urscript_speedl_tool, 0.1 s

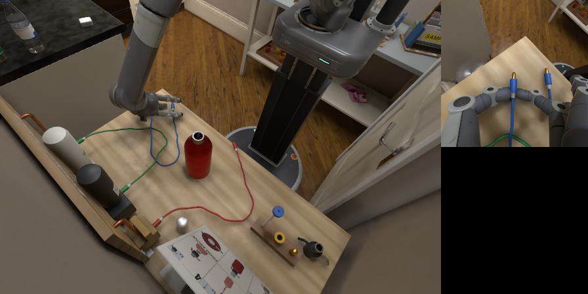R -230 768 664, 5 84 54, 99 -11 7, 7, tips 0 -18 158, 30 113 166, 0 12 161, -30 115 165. Camera 792, 7 84 54, 100 -8 0

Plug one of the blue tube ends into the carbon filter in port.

speedl(in_tool([0.079, 0.008, -0.153, 0.04, 0.21, -0.14]), a=5)
rq_move(255)
set_thumb([0.000, 0.010, 0.000])
set_index([0.000, 0.000, 0.000])
set_middle([0.000, -0.010, -0.005])
set_ring([0.000, 0.000, 0.000])
